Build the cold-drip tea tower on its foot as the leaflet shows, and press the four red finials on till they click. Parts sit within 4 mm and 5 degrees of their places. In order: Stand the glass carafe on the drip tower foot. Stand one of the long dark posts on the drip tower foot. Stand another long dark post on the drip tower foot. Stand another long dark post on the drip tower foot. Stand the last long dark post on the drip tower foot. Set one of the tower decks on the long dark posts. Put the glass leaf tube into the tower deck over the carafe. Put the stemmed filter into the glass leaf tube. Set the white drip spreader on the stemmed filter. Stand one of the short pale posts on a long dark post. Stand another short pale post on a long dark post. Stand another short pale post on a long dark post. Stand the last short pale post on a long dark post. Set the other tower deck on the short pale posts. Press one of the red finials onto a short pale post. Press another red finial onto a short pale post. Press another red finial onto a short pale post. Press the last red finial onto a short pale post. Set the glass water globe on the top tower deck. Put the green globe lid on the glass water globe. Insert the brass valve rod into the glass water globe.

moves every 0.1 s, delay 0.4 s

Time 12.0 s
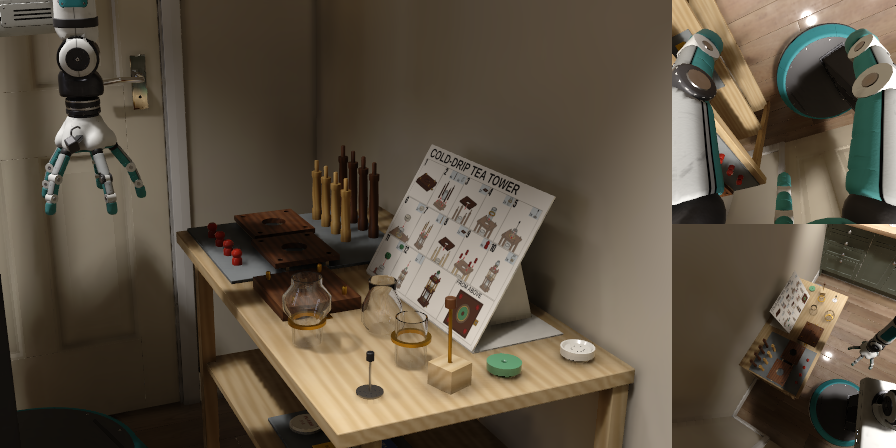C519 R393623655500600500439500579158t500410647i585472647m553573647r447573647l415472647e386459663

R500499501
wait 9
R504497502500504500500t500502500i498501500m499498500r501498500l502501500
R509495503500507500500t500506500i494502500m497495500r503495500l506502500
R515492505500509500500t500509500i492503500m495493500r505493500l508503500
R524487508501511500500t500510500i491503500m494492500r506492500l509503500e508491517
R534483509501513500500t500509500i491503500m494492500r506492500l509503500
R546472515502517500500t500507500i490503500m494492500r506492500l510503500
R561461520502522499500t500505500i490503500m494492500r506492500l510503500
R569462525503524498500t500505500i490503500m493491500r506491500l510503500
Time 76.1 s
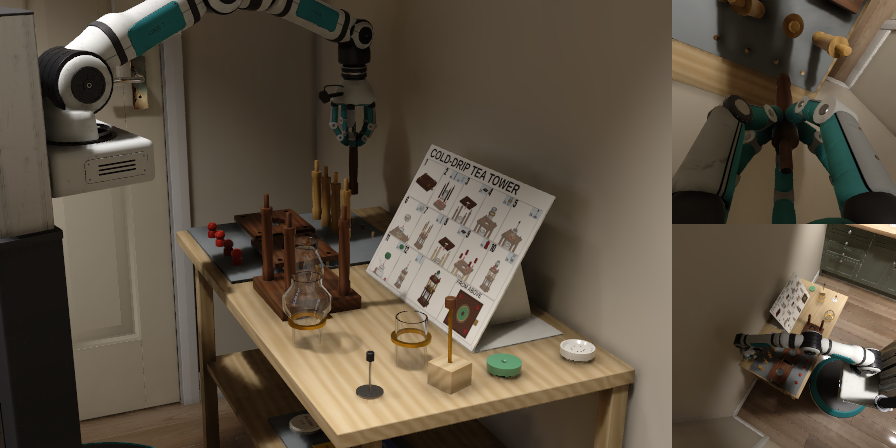C519 R516629794500600500517500598016t500485644i515495645m510513645r491513645l486495645e443536729

R506499449500506500500
R497499449499506500500
R489499450499506500500
R482499452500506499500
R477499453500507500500
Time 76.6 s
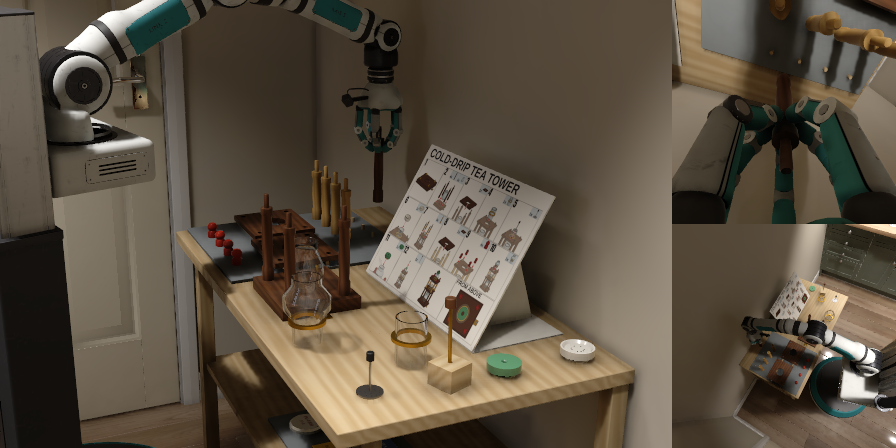C519 R530628770500600501526499597016t500485644i515495645m510513645r491513645l486496645e448531718

R475499454499507500500
R475499455499506500500
R474499456500506500500
R474499455500506501500
R474500455499505501500
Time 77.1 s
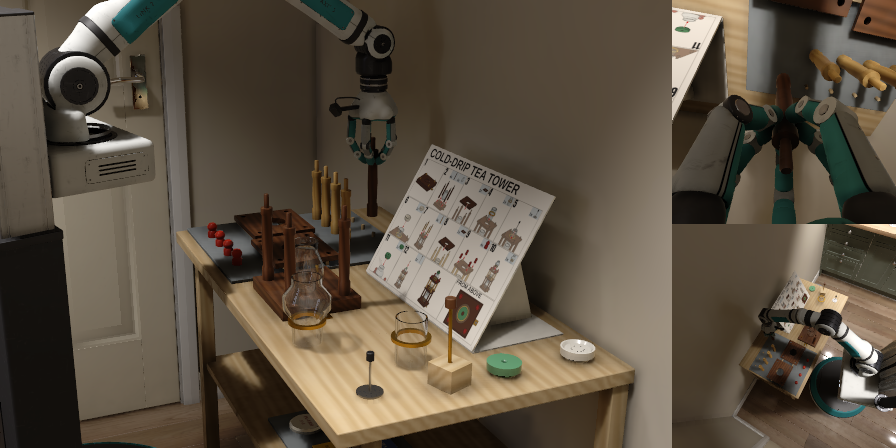C519 R523628743500600501538499593016t500485644i515495645m510513645r491513645l486496645e442515704

R474501455499504500500t500524483m475470467r523470468
R474502455499504500500
R475504458500504501500
R478509463500504501500
R483513471
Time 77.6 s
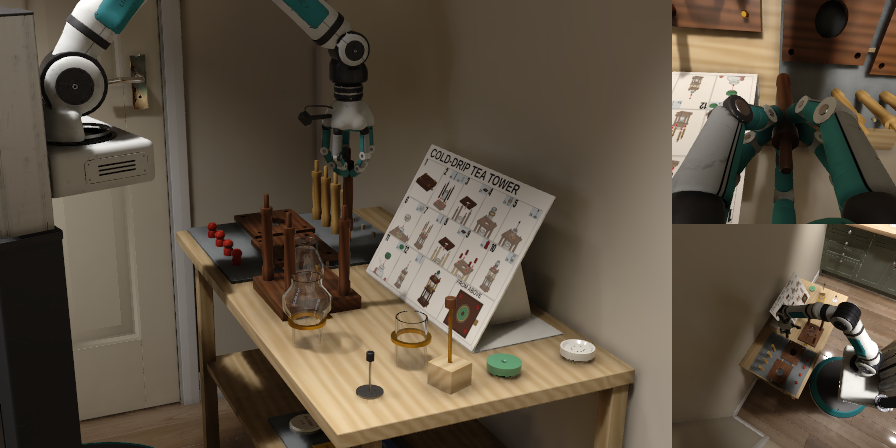C519 R509628718500600501548499588016t500485644i515495645m510513645r491513645l486496645e432503693

R489514482499501500500
R495511491499501500500
R498506497
hold
hold
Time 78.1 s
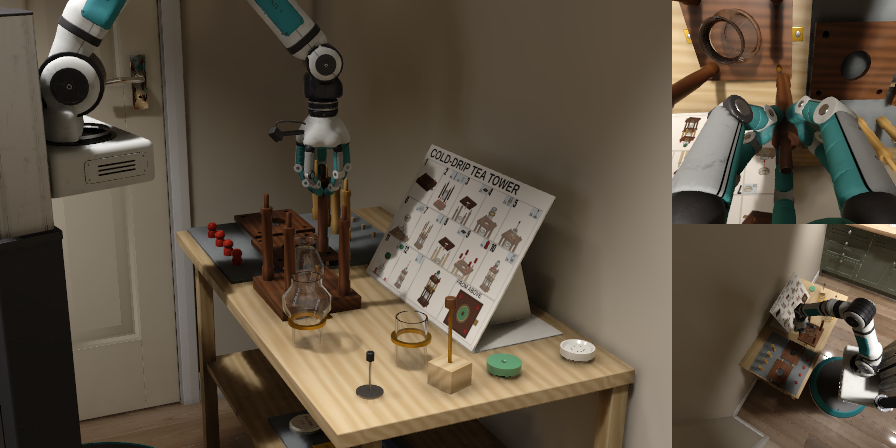C519 R497632697500600501554499584016t500485644i515495645m510513645r491513645l486495645e426497684

hold
R499499499
hold
Ri466513471l535513468
R499499500
hold
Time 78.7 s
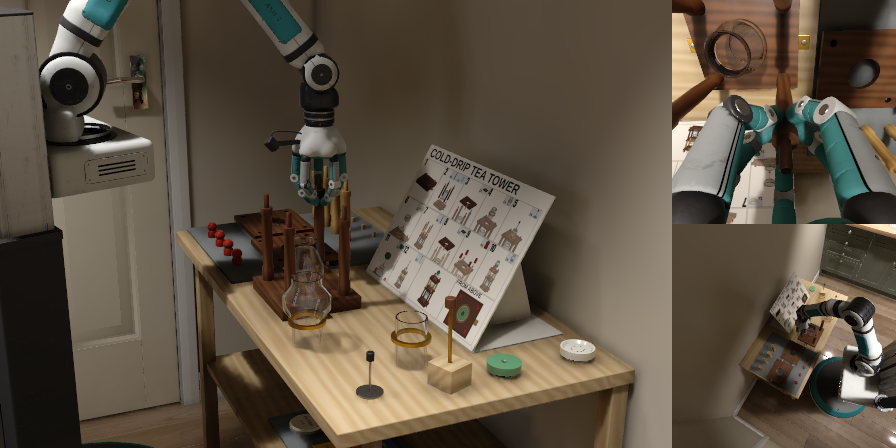C519 R496636695500600500554500584016t500485644i515495645m510513645r491513645l486495645e428498684

hold
R499500499
R499501500m474470466
R499503501
R500504502
R500504501
R499504500
R499504499
R499504499
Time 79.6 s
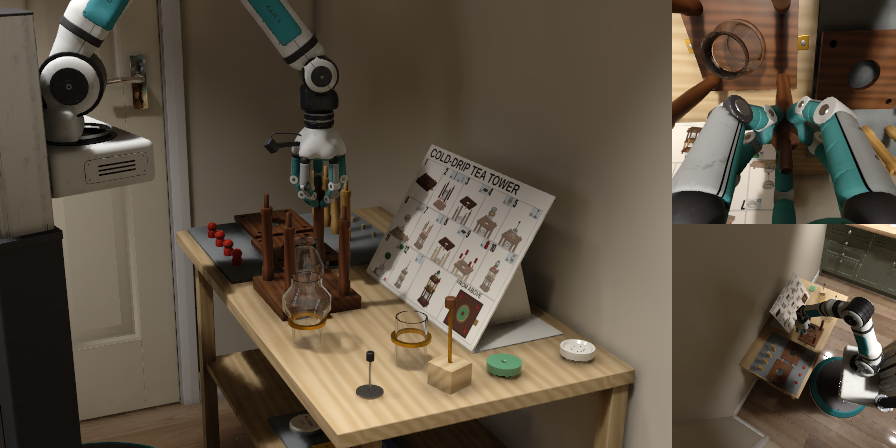C519 R496637696500600500554500584016t500485644i516495645m510514645r491513645l486496645e428498684

R499503499
R499503499t500523484r524470467
R499504500
R499504500
R500503499
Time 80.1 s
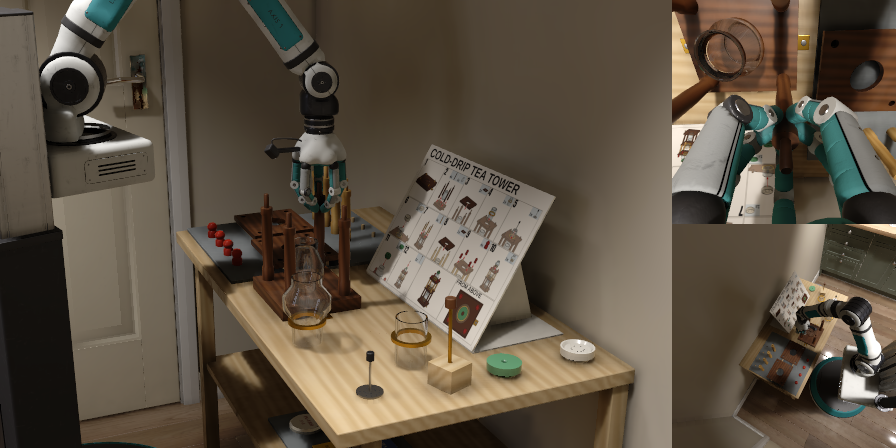C519 R496640696500600500554500584016t500485644i516495645m510514645r491513645l486496645e430500685

R499503499
R499502500
hold
hold
R499502499t500522486i469511478m475469465r522472473l533512474
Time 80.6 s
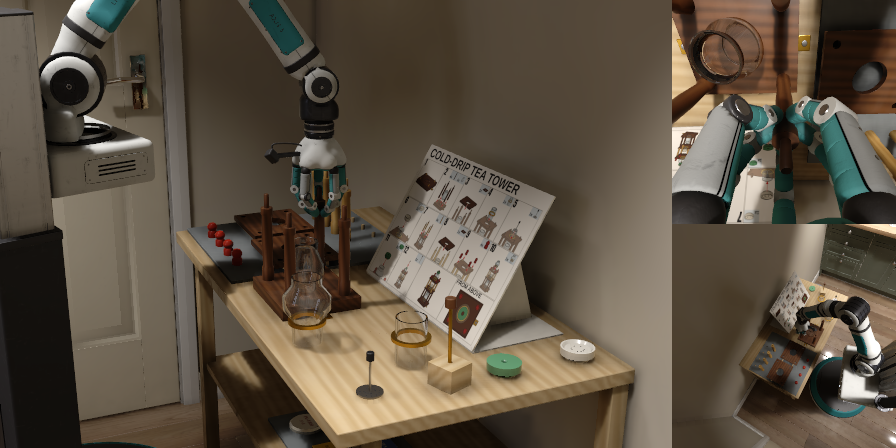C519 R496642696500600500554500584016t500485644i516495645m510514645r491513645l486496645e432501685

Rt500515491i478509485m479476477r518478480l525510482
Rt500493503i507499504m493496496r505496497l495499503
Rt500458509i560481505m520531508r478531508l441481506
Rt500434504i590471489m537552504r462553504l415473493
Rt500445499m540553501r460554501l418473481
Rt500467494
Rt500485495i515495489m513517494r488516494
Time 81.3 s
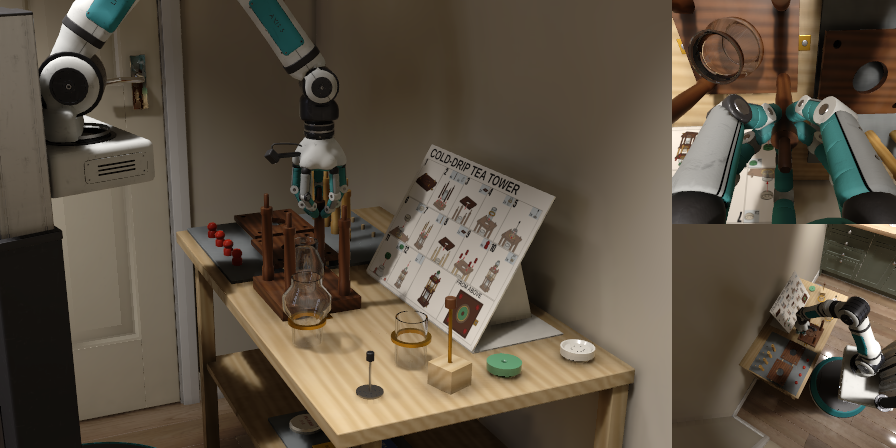C519 R496642696500600500554500584019t500480647i519494648m510513645r490513645l482494647e432501685

Rt500493498i508497493m506507497l490497492
Rt500496498i508497493
R499498504500501500500t500511499i506498495m499498499r501499499
R498496511501503500500t500514500m496495500r504495500
R498494521501506500500t500512500m494493500r505493500
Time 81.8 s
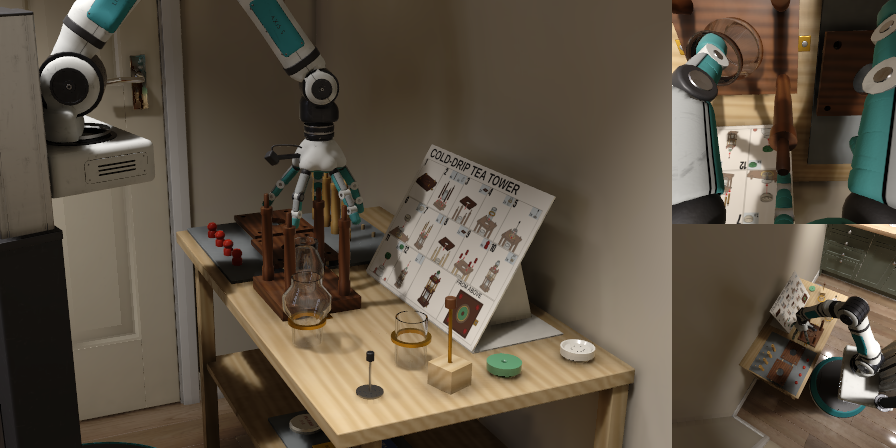C519 R496643696500600500554500584158t500412648i606466635m551571648r449571648l392465633e432501685

R498492532501509501500t500507500m494492500r506492500
R498491542501511501500t500505500m494491500r506492500
R497491548501513501500t500504500m494491500r506491500
R496497549502515501500t500504500m494491500r506491500
R496509547503516502500t500504500m494492500r506491500
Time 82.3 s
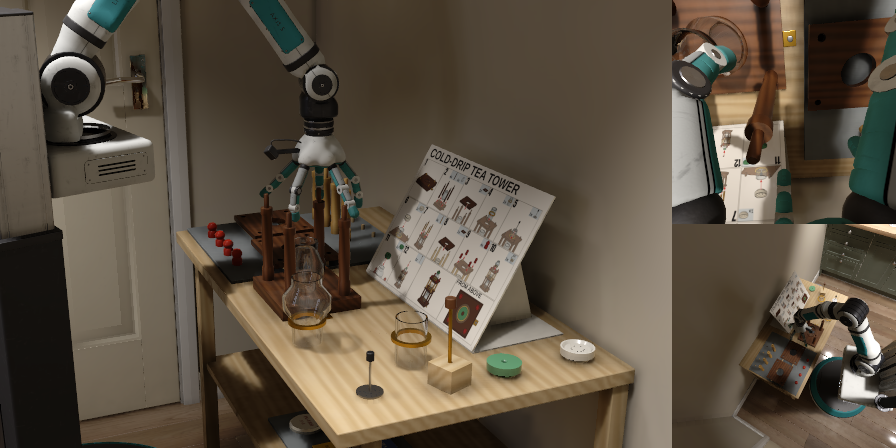C519 R495641703500600500560500580143t500424647i613463629m547566647r452566647l387464630e431501687

R498524539503516502500t500506500m494492500r507491500
R499539527502516501500t500507500m494491500r507491500
R499545514502515500500t500507500m493491500r507491500
R499544505503513500500t500507500m497497500r503496500
R499537500503510500500t500508500m497497500r502496500
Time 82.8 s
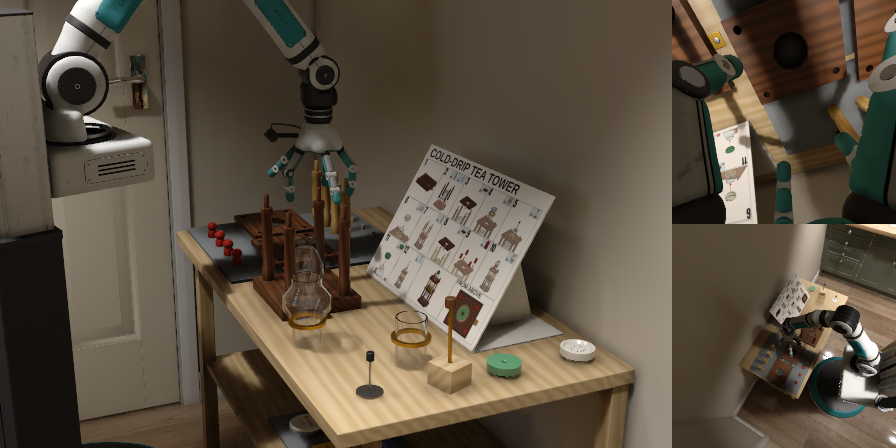C519 R494642729497600503579500561116t500432647i613463629m538552647r462552647l387464630e432503697

R500527498502506500500t500508500r501498500
R500515499501504500500t500502499m497495499r503495499
R499505499t500512497i497501503m492488497r509489497l502501502
Rt500501500i499500500m500499500r501500500l500500499
R500499499t500500501m502503501r498504501
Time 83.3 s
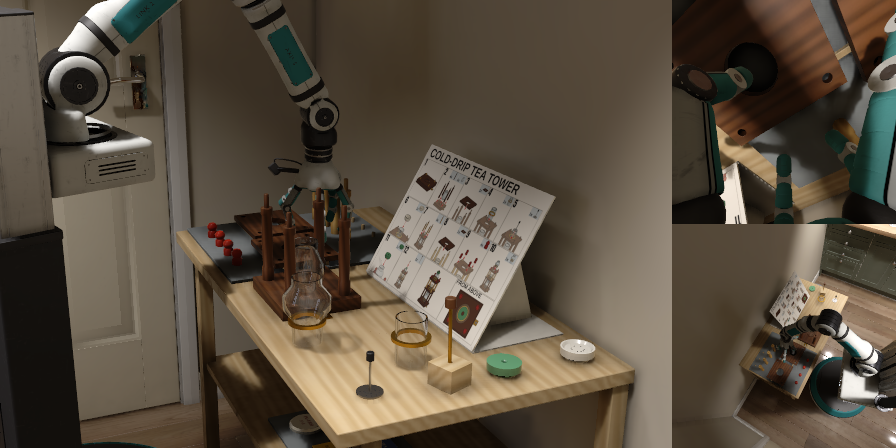C519 R494664735497600507592500540094t500444647i613463629m531544647r468543647l387464630e443516706

Ri502499498
R500501499t500503500i503499497m498497500r502497500
R500505499t500507500m495493500r505493500
R500510498500499500500t500510500m493490500r507490500
R499513498t500511500m493490500r507490500
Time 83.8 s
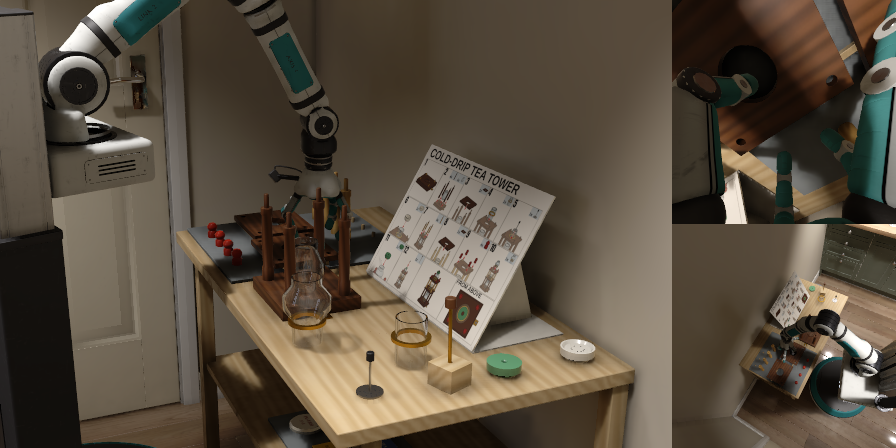C519 R494667735497600508593500538085t500448647i609464632m529540647r471541647l388464630e445519706

R499514499t500511500m493490500r507490500
R500511500t500511500m497495500r504494500
R499508499t500506500m497495500r503496500
Rm499499500r501499500
Rt500508496i502500499m495493497r504494497l501500501
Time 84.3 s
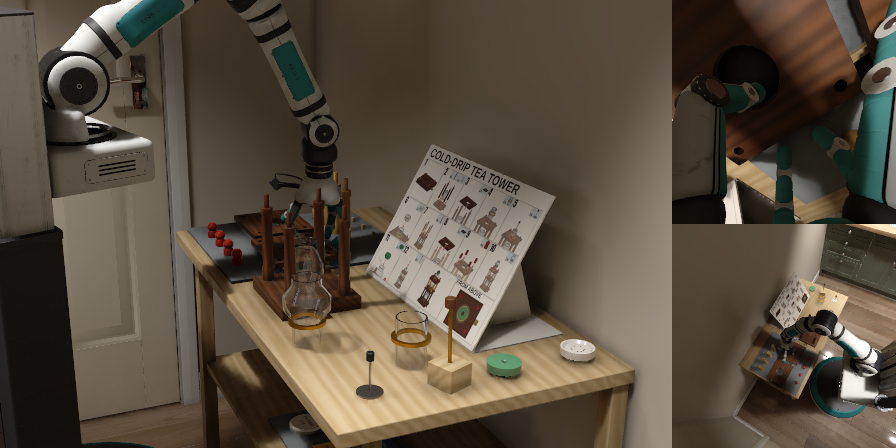C519 R494672735497600507592500539061t500460647i610464632m522530647r478531647l388464629e447521707

Rt500515493i499501501m491488494r508488494l503501503
Rt500519491i495502504m489485492r510485493l505501505
Rt500520490i494502505m490484491r510485492l506502505
Ri494502505m492484492l506502505
Ri494502505r508485493l506502505
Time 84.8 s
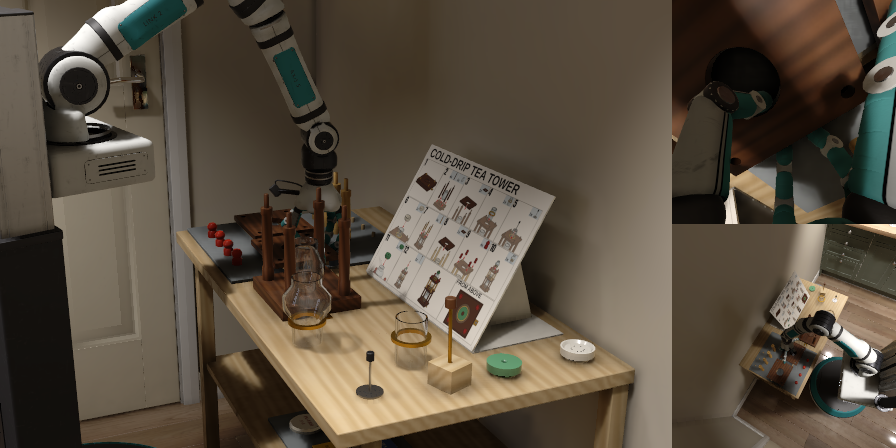C519 R494675735497600508592500539047t500469646i610464632m518525647r482525646l388464629e449524708

Ri494502504r507485493l506502504
R500497500m493484493l506502504
R500490499l506502504
R500481499t500520490i496501503m494484493r506484493l506502504
R499470499i495502503l506502504
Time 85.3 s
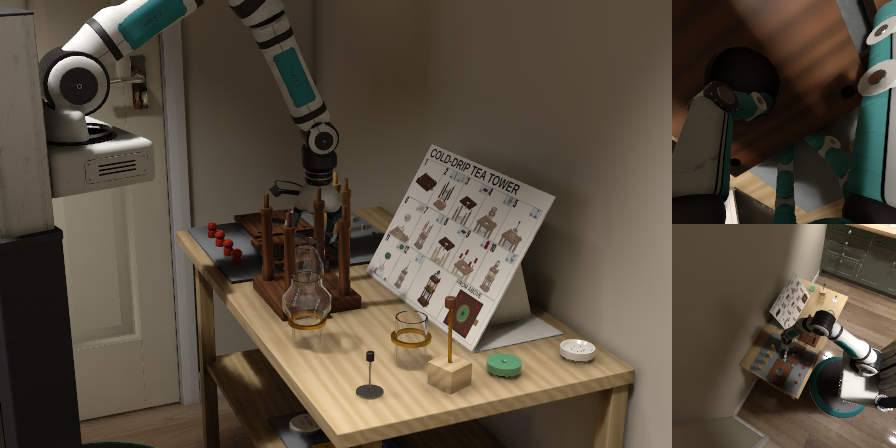C519 R494675735497600507592500539043t500470646i602467638m516524646r484524645l396466636e449524708

R499461500i496501502l507502504
R500453500i500500499m494484493r505484493l507502503
R500449499499500501500i499500500m495484493
R500447499i497501502
R500448498i495502503
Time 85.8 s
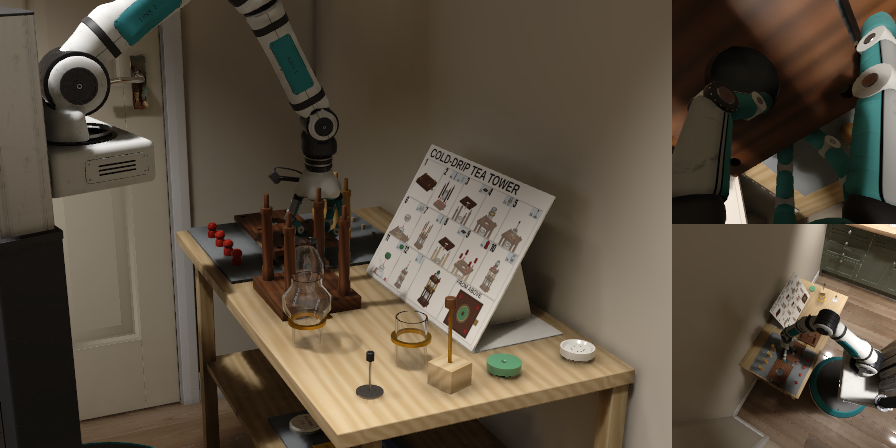C519 R494665735498600508592499539043t500469646i595469643m516524646r484524645l405469642e445519706

R500449494
R501451487i499500500m495483492r504484493
R503456476
R505465466i499500500
R506478457499500502500
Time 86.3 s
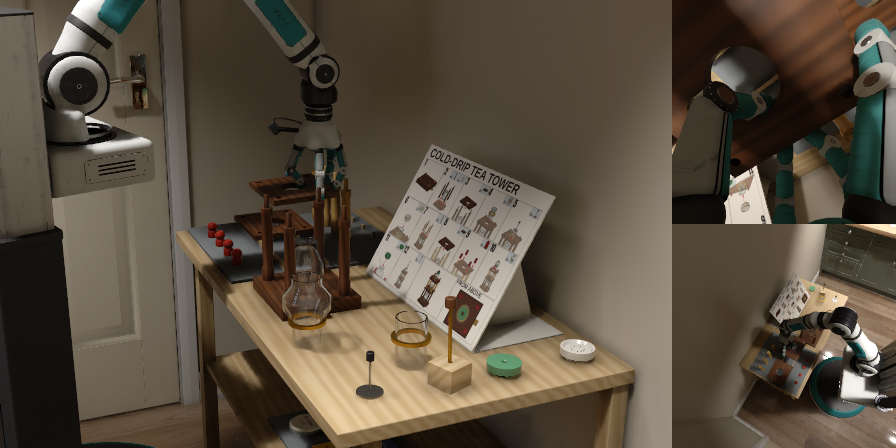C519 R494637734497600507592500539043t500469646i592470645m516524646r484524645l409470643e432504700

R507490451t500522489i498501501m495482492r504483493
R508498449
R507503449r503482493
R506506449
R506507451
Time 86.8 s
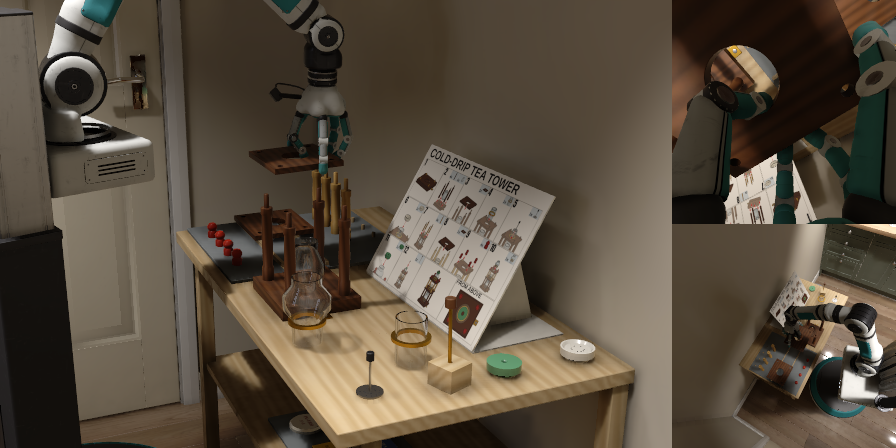C519 R496619717496600507592501539043t500469646i591471644m517523645r484524645l409470643e421495689

R506508456
R505509464m496482492r503482493
R503509475
R501508486
R500504494t500521489m497482492r502483493
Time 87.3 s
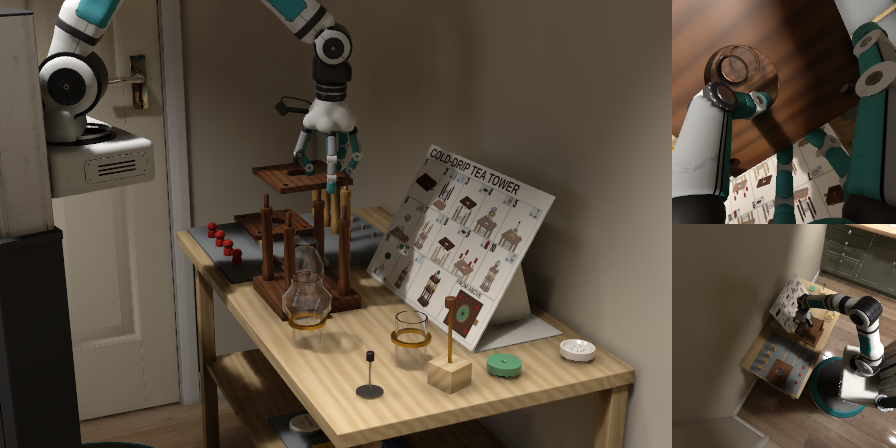C519 R500622690496600507592501539043t500469646i591471645m517523645r484523645l409470643e423495680

hold
hold
Rt500524488m496482492r502482493
Rt500525487m496481492r502481493
hold
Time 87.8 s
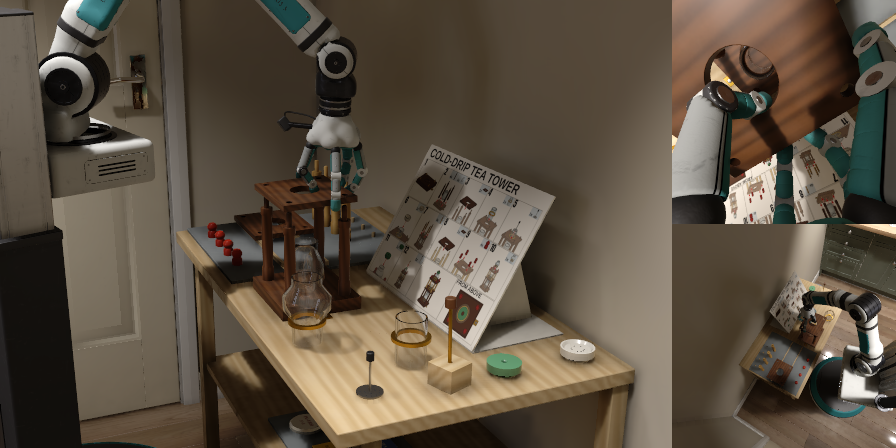C519 R502626680496600507592501539043t500468646i591471645m517523645r484523645l409470643e427497676

R499498500
Rt500524488m497482492r501482493
hold
Rt500523489m498483493r500482493
hold
R499499500500500501500
R499502499500501501500t500522489r499483494
R499504499500501502500
R499505499m499484494
R500504499
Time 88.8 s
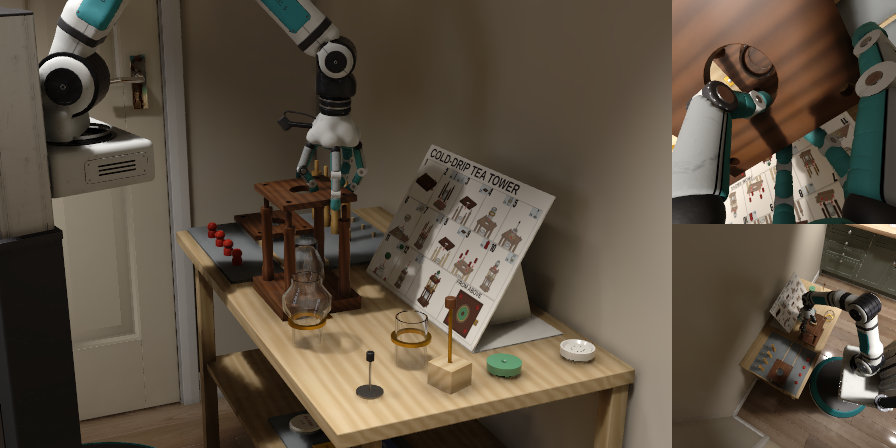C519 R502626680496600506592502539043t500468646i591471645m517522645r484522645l409470643e427497676

R499503499
R499503500
R499504500
R499504500m500484494r498484494
R499504500
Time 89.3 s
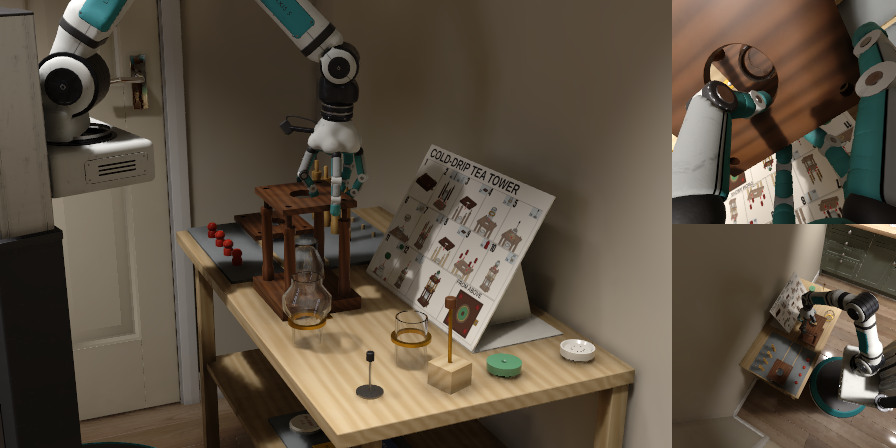C519 R502629680494600506592503538043t500468646i591471645m517522645r484522645l409470643e429499676

R499504500
R499504499
R499504499
R499503499
R499503500
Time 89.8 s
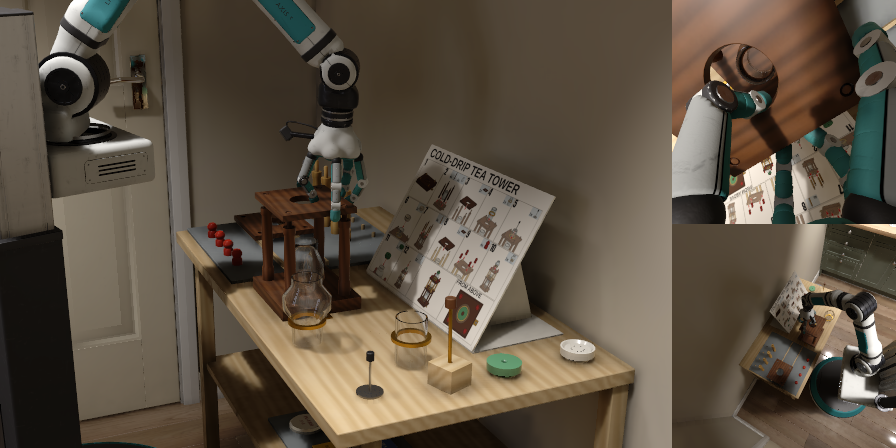C519 R502632680494600506592503538043t500468646i591471645m517522645r483522645l409470643e431500676

R498504500
R498504500
R499503499t500523488m501483494r497483494
hold
hold
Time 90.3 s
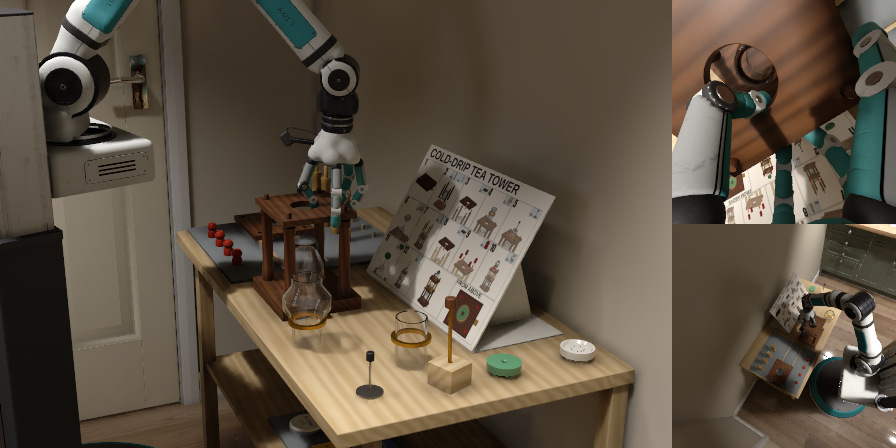C519 R502635680494600506592503538043t500468646i590471645m517522645r483522645l409470643e433501676

R499500500t500520490m500486495r498486495l502501501
R499501500t500509496i499500500m500494498r500495498l501500501
Rt500499500i500501500m501500500r499500500l501500500
Ri500500501l501500500
Ri500500501m501501500r499500500
Rt500500499i499500500r499501500
R499499500t500498500i500500499m502502500r497502500l499500500
R499492500t500494500i502499498m505507500r494507500l494498497
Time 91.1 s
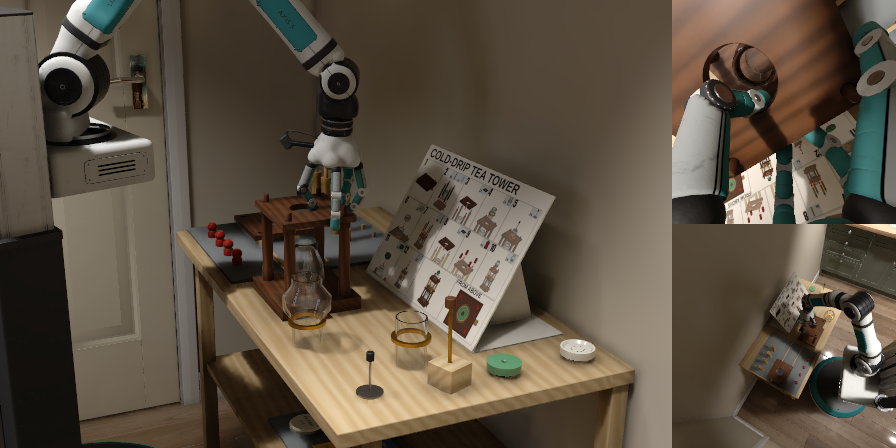C519 R502636680494600506593503538045t500466646i591471644m518523645r484523645l408470643e434502676

R499483499t500491501i506497496m507510501r492510501l487496493
R499471498t500494500i516494490m505508501r495508501l487496492
R498461497t500498500i516495490l489497492
R499452496i512496491l491497493
R499447495i507498494
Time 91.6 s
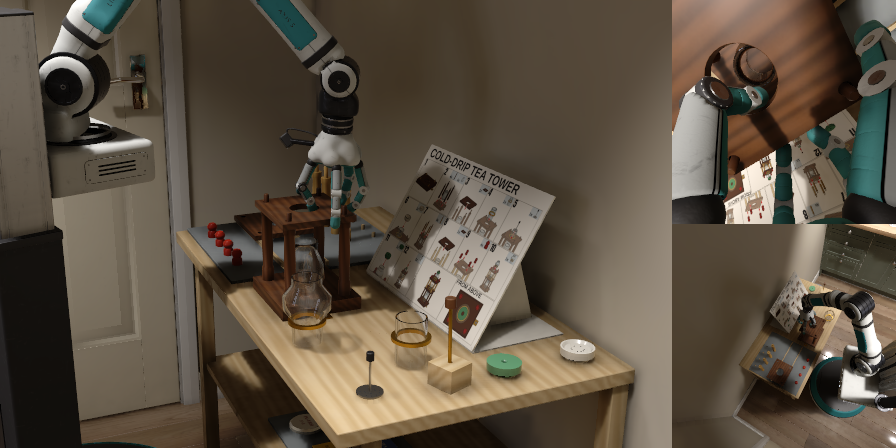C519 R502634680494600506592504538056t500461646i592470643m521528646r479528645l405469641e433501676

R499445494l496499497
R498445494
R498445494i503499497
R499445494
R499445494
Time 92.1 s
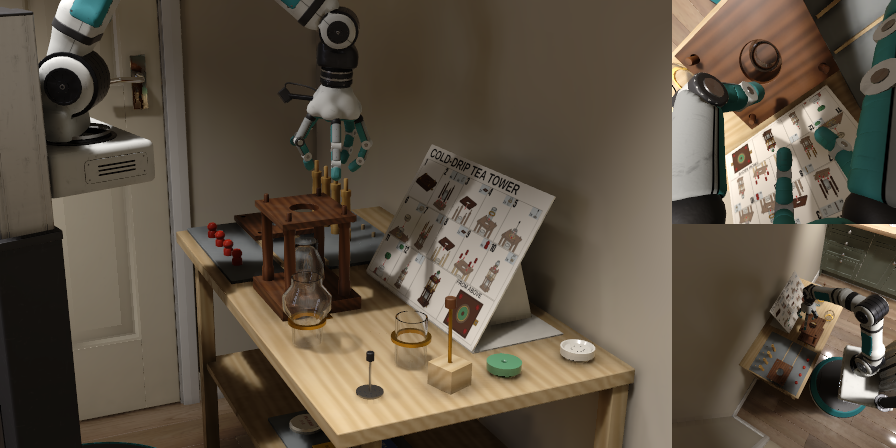C519 R502610678494600506593503538068t500458646i609465633m525534646r476534646l388463630e421494676

R499447495i503499497
R498467494
R498494493
R500523495i502499498
R500544498
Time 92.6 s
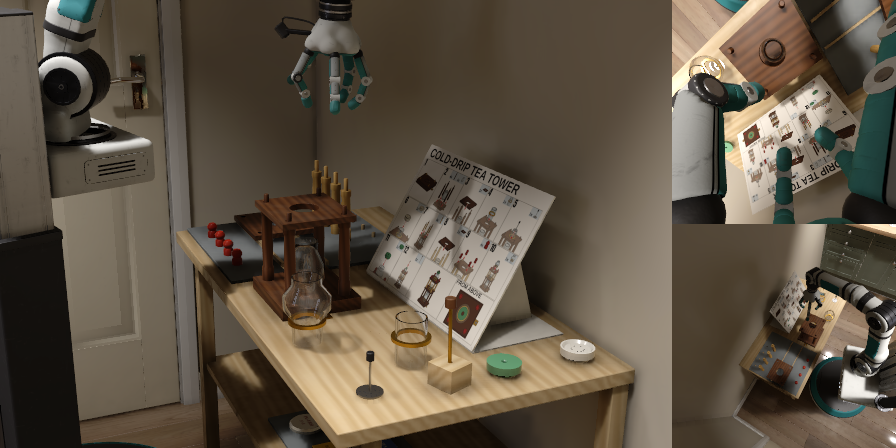C519 R501580675494600506593503538068t500458646i611464631m525534646r476534646l387464630e408489675

R499554499
R499555500
R499555500
R499554500
R499550499i499500500
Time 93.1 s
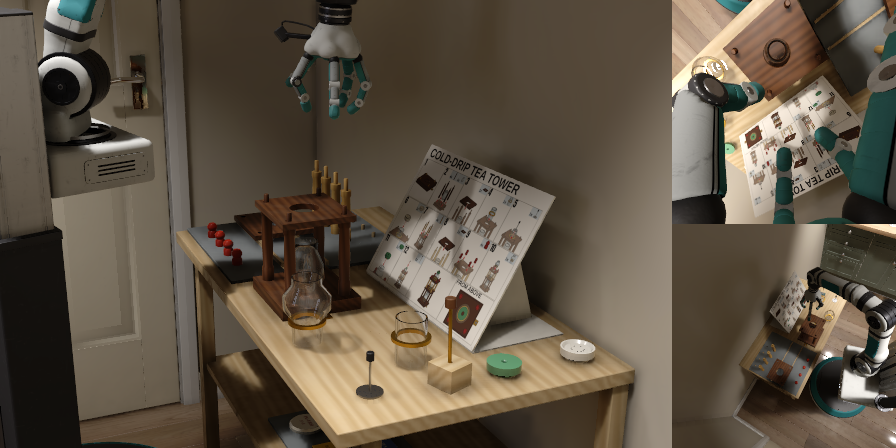C519 R501587673493600506592504538068t500458646i613463629m525534646r476534646l387464630e409489675

R499545499
R499535500
R499524500
R499512500i502500498
hold
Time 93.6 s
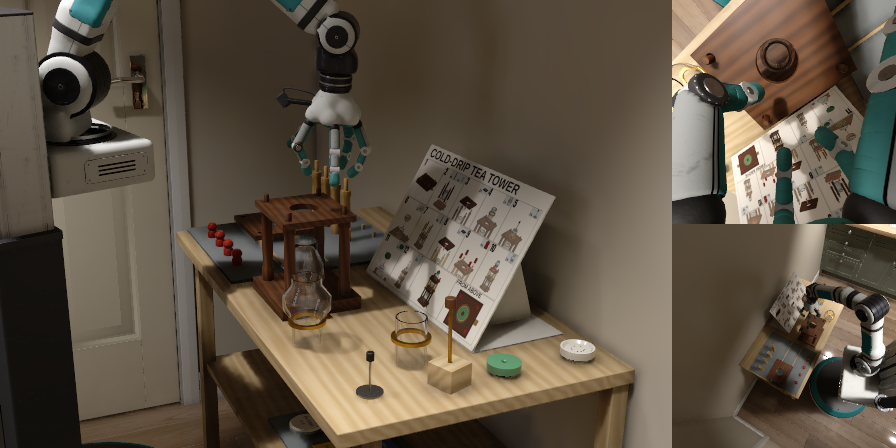C519 R501617673493600506592504538068t500458646i612463630m525534646r476534646l387464630e421494674

Ri502500498
Ri505498495
Ri504499496
Rt500496502i502499499m503504502r497504502l502501502
Rt500481504i494502504m511516504r489515504l510503508
Rt500467503i485505509m521529502r479529503l519506513
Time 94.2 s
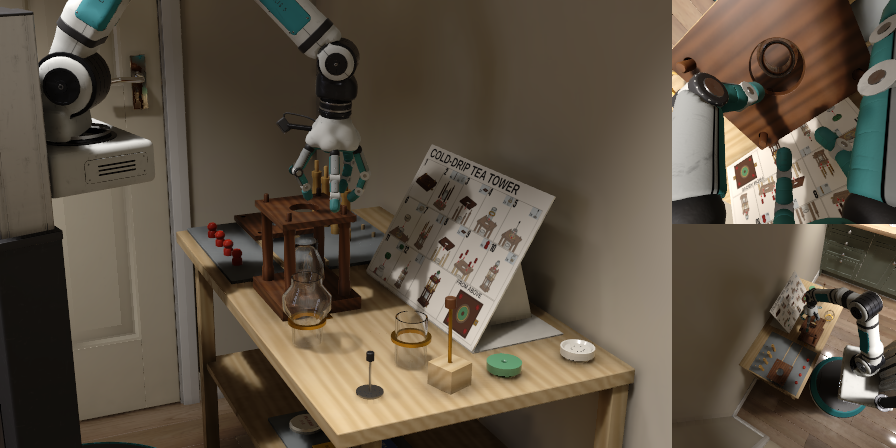C519 R501626673494600506592504538068t500458646i608465634m525534646r476534646l387464630e428498674

Rt500462499i480506511m523533498r476533499l523507514
Rt500474497i484505508m518524496r482524496l517506509
Rt500483496l510503505
hold
Rt500496499
R499499499t500504500i498501501m499500500r501500500l502501500
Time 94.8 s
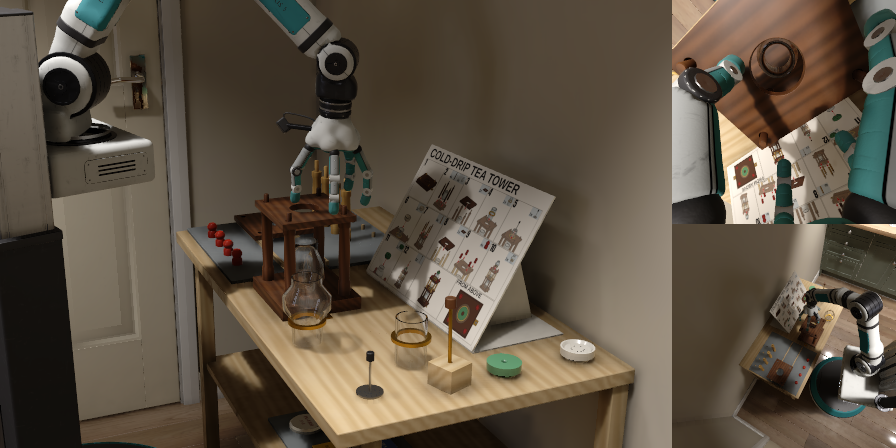C519 R501626673494600506592504538133t500425650i595469642m544560650r456560650l405469642e427498674

R500495496t500509500i494502501m497497500r503497500l505502500
R503490492500501499500t500511500i491503501m495494500r505494500l507502500
R508490482499502499500t500510500i490503500m495492500r505492500l509503500
R513494471t500508500i490503500m494492500r506492500l509503500
R518500462499502500500t500506500i490503500m494492500r506491500l510503500
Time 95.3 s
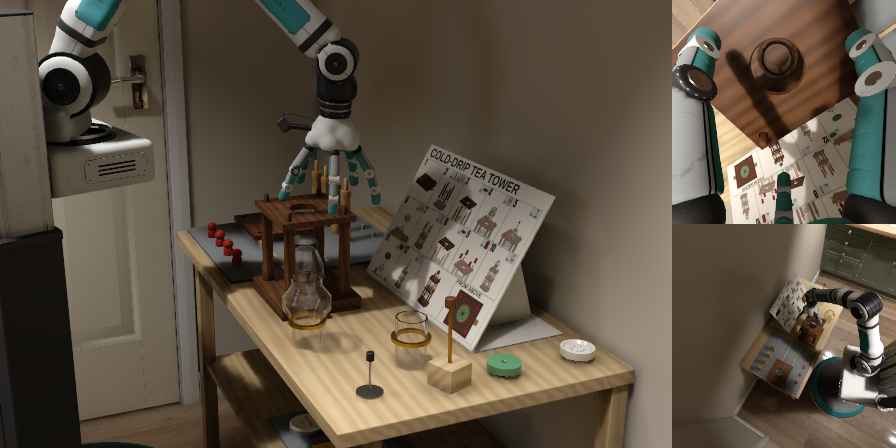C519 R501626673494600506592504538158t500410647i585472646m553572647r448572647l415472647e427498674

R521505457499503499500t500505500i490503500m494492500r506491500l510503500
R522507455499503498500t500505500i490503500m494492500r506491500l510503500
R521508455499503499500t500506500i490503500m494492500r506491500l510503500
R520509455498504499500t500507500i490503500m494491500r506491500l511503500
R521510455498504498500t500507500i490504500m494491500r507491500l511504500
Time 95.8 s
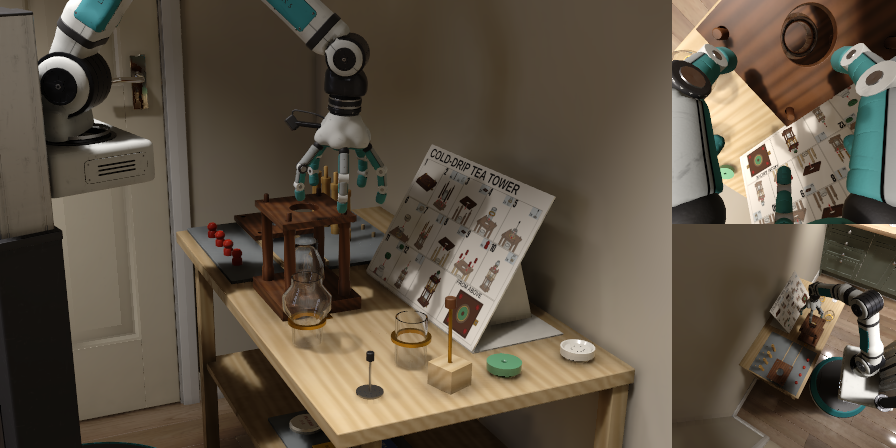C519 R507623661494600505593503535134t500425647i570477647m544561647r456561647l428477647e430499670

R521509456498504498500t500508500i491503500m494491500r506492500l510503500
R521509456498504498500t500508500i496502500m497497500r503497500l504502500
R520512457498504498500t500508500i497501500m497496500r502498500l503501500
R520516457498504498500t500504500m499499500
R518522461498503499500t500505499i488504498m492489498r507490498l512504498
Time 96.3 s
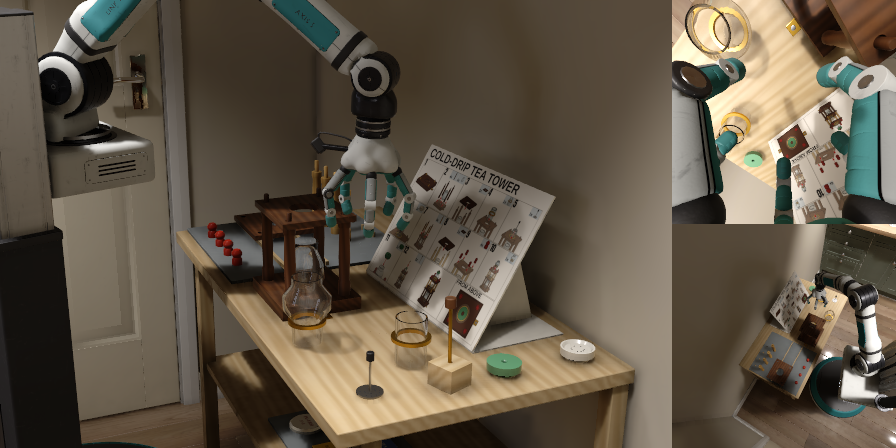C519 R519628636497600504596502529106t500435647i555482647m535548647r466547647l444482647e440509659

R516528466498503499500t500501500i499500500m499499500r500499500l501500500
R512533474498503498500t500503500i502499500m501501500r499501500
R507534484
R503528492499502499500
R501520497
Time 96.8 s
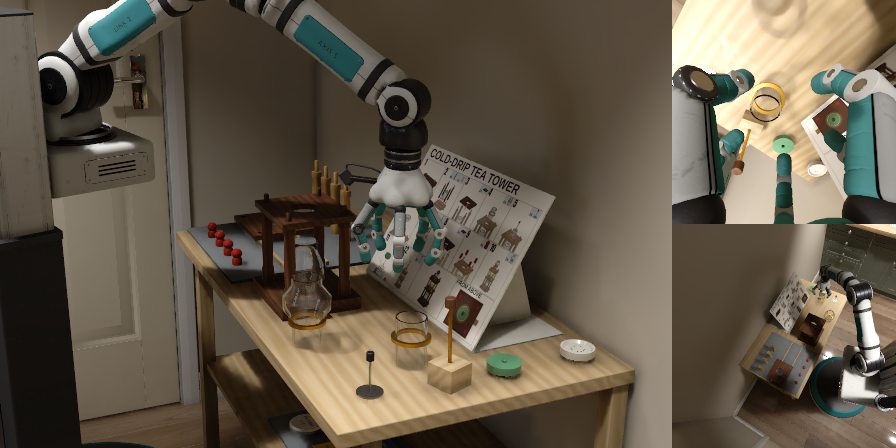C519 R531637612498600502598501522088t500445647i548485647m530541647r471541647l452484647e450525647

R500511500
hold
hold
hold
hold
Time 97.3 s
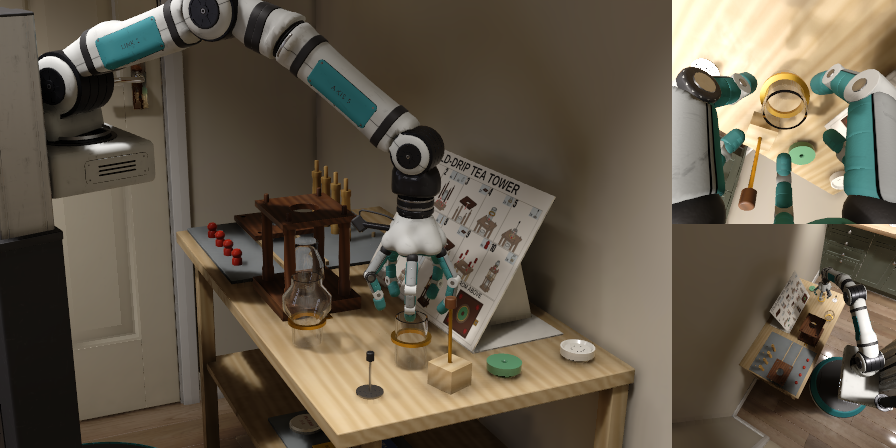C519 R535653604499600500598501518088t500448647i549484647m530542647r470541647l451484647e456539642

R498504501t500501500i499501500m499499500r501499500l501501500
R498509501500500499500t500505500i496502500m497496500r503496500l505502500
R499513501t500508500i492503500m495493500r505494500l508503500
R499513500t500510500i490503500m494492500r506492500l510503500
R499512500t500511500i489503500m493491500r507491500l511503500
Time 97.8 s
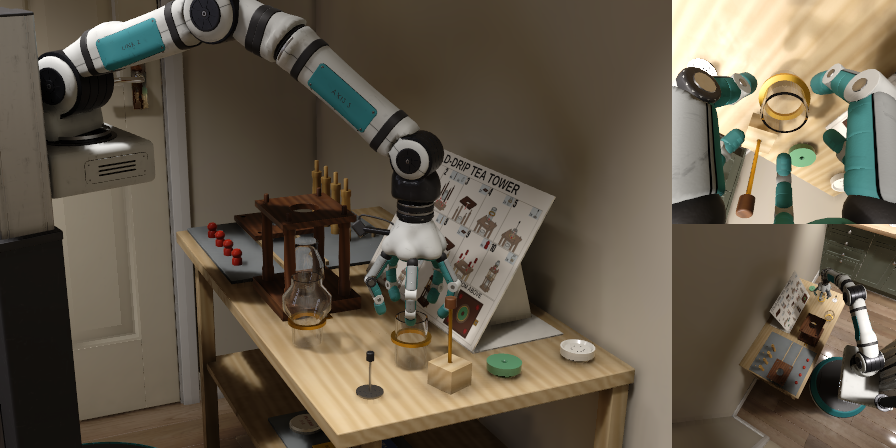C519 R535654604500600500598500518088t500448647i549484647m530542647r470542647l451484647e456539642

R499509500t500511500i489503500m493491500r507490500l511503500
Rt500504499i495501499m497496499r503496499l505502499
Rt500515494i480506492m488483492r512484492l520507492
Rt500503500i498501500m499498500r501498500l503501500
Rt500501500i498501500m499498500r501498500l503501500
